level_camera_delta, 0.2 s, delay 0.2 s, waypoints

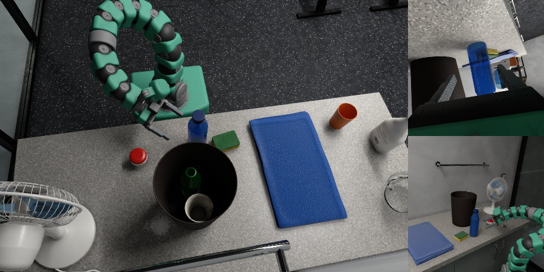R -71 942 486, 81 47 -35, 40 0 92, 95. Camera 1039, 4 90 43, 100 -4 0

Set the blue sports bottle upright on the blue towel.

R515523498501494500500
